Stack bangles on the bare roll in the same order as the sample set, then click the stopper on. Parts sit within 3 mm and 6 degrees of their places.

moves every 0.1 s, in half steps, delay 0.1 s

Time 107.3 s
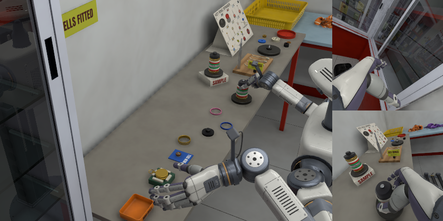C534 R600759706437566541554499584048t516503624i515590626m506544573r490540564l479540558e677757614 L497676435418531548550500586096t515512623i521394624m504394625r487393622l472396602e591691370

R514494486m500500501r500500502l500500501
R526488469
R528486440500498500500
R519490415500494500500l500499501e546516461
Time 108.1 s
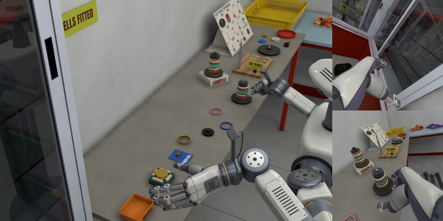C534 R603757681435566537548498588048t515504624i515590626m506544574r490540566l478539560e687761603 L497676435418531548550500586096t515512623i521394624m504394625r487393622l472396602e591691370

R448510408500484500500e495516483
R442510411500484500500e486514491
R437510417500484500500e477514497
R434510420499484499500e470516501
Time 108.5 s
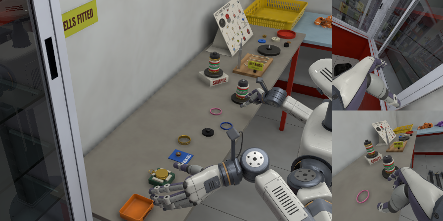C534 R592760661432566530538498592048t515504624i515590626m506544574r490540566l478539560e687765600 L497676435418531548550500587096t515512623i521394624m504394625r487393622l472396602e591691370

R431510422499484499500e463516502
R429510424500482500500e458518502
R428510425500482500500e453520501
R425510428499482499500e445520500
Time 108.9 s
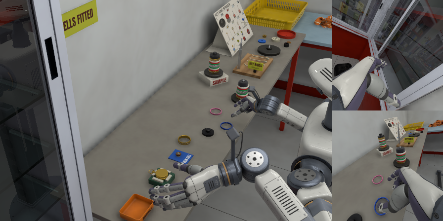C534 R577762645429567521527498596048t515504624i515590626m506544574r490540566l478539560e679769600 L497676435418532548550500587096t515512623i521394624m504394625r487393622l472396602e591691370

R422510431497484500500e438520499
R419510433499484501500e434522495
R416510439500484500500e428520492
R415510443500484500500e424516490
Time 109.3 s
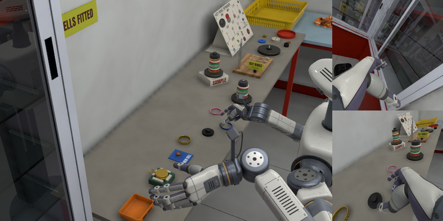C534 R560764630427567513516499599048t515504624i515590626m506544574r490540566l478539560e666773599 L497676435418532548550500587096t515512623i521394624m504394625r487393622l472396602e591691370

R409510449500486500500e421512490
R406510457500486500500
R404514464500488500500
R410520467499490499500
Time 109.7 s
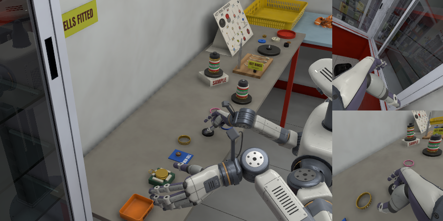C534 R541766620426567505505498600048t515504624i515590626m506544574r490540566l478539560e649776597 L497676435418532548550500587096t515512623i521394624m504394625r487393622l472396602e591691370

R428526475500492500500
R452530485
R477522494
hold
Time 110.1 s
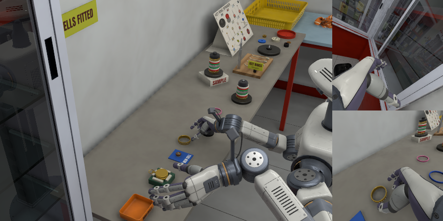C534 R527772615427568502501498600048t515504624i515590626m506544574r490540566l478539560e637777593 L497676435418532548550500586096t515512623i521394624m504394625r487393622l472396602e591691370

hold
hold
hold
R490508501
R477516500e487498501
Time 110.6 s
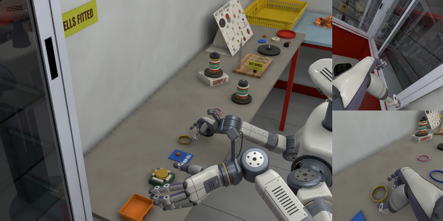C534 R527772615426568502501498600048t515504624i515590626m506544574r490540566l478539560e637777592 L497676435418531548550500586096t515512623i521394624m504394625r487393622l472396602e591691370

R469524499
R469528499
R477530500
R486524500
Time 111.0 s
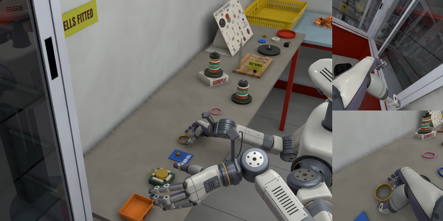C534 R521777615426568502501498600048t515504624i515590626m506544574r490540566l478539560e634777592 L497676435418532548550500587096t515512623i521394624m504394625r487393622l472396602e591691370

R494516500
R497512500t500506500i500495500
R500506500i500489500
R501504501t499506500
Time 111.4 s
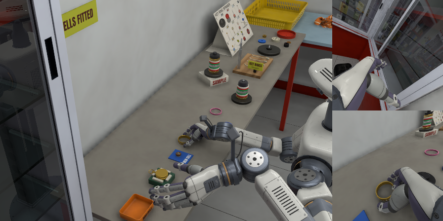C534 R519780615426567502501498600045t516505624i515587626m506544574r490540566l478539560e633778590 L497676435418531548550500586096t515512623i521394624m504394625r487393622l472396602e591691370

R501504501t498505500i500496500
Rt498505500
Rt498504500i500496499l501500499
Rt498506500i500493499m500500497r500500497l501500497
hold
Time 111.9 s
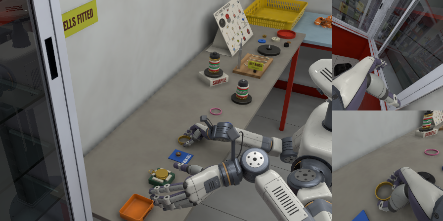C534 R520780615426567502501498600039t517509624i515581625m506544574r490540566l478539560e633778590 L497676435418531548550500586096t515512623i521394624m504394625r487393622l472396602e591691370

Rt498508500i500493500m500500497r500500497l501500497
Rm500500497r500500497l501500497
Rm500500497r500500497
R500502500m500500497r500500497l500501498
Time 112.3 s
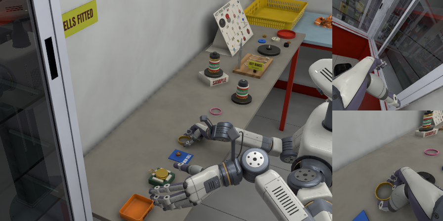C534 R520780615426567502501498600038t517509624i515579625m506544570r490540562l479539556e633778590 L497676435418531548550500586096t515512623i521394624m504394625r487393622l472396602e591691370

R504492504
R508480511m500501498r499501499l500501499
R522464526500502500500
R537456542500504500500e521486533
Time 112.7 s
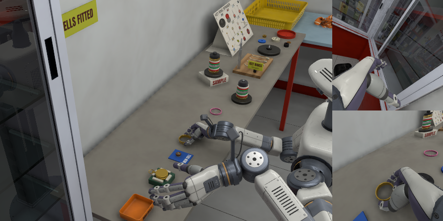C534 R521779616426568502501498600038t515509624i515580625m506544567r490540560l479540554e634778591 L497676435418532548550500586096t515512623i521394624m504394625r487393622l472396602e591691370

R553454558500508500500t501507500r500501499l500501499e532484539
R561458569500510500500e539484538
R565462573500512500500e543484533
R565466573500514500500e542484532
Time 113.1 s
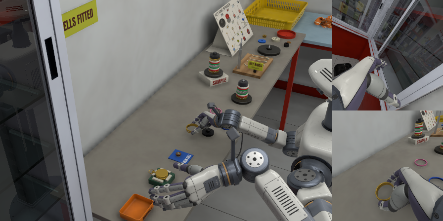C534 R531770627427568506506499600038t515509625i515580625m506545566r490541559l478541553e640775598 L497676435418531548550500586096t515512623i521394624m504394625r487393622l472396602e591691370

R566468575500514500500e542482529
R566470575500516500500e542482526
R568472576500516500500e541482525
R568474576500516500500e539482523
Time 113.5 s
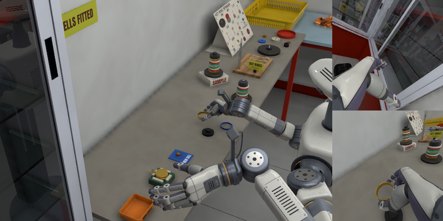C534 R545763643427568513517499599038t515509625i515580625m506545566r490541559l478541553e649771604 L497676435418531548550500586096t515512623i521394624m504394625r487393622l472396602e591691370

R568476576500518500500e538480522
R568474576500518500500t502507500r500501500
R568476576500518500500
R566478575500518500500
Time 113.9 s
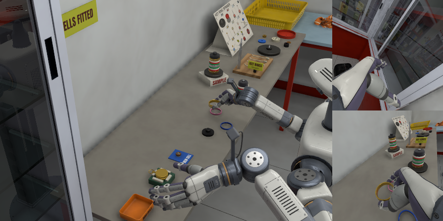C534 R559757660429567522529499596038t515509625i515580625m506545566r490541559l478541553e657767609 L497676435418531548550500586096t515512623i521394624m504394625r487393622l472396602e591691370

R568476576501518499500e532476519
R568478576501516499500e534474520
R568480576500516500500e531476518
R569480578500516500500
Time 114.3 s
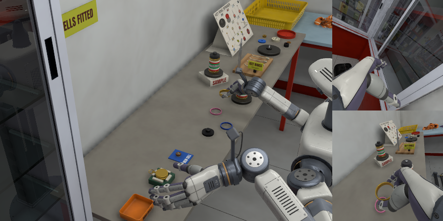C534 R574753676433568531540498592038t516509625i515580625m506545566r490542559l479541553e664762612 L497676435418531548550500586096t515512623i521394624m504394625r487393622l472396602e591691370

R569482578500514500500
R569484578500512500500
R564488572500512500500e522478512
R560492568501510499500e522478512
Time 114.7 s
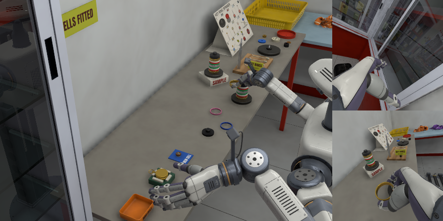C534 R588749693436568537549499587038t516509625i515580625m506545566r490542559l479541553e669758615 L497676435418531548550500586096t515512623i521394624m504394625r487393622l472396602e591691370

R549498553501508499500
R535502539500504500500
R518502519
hold
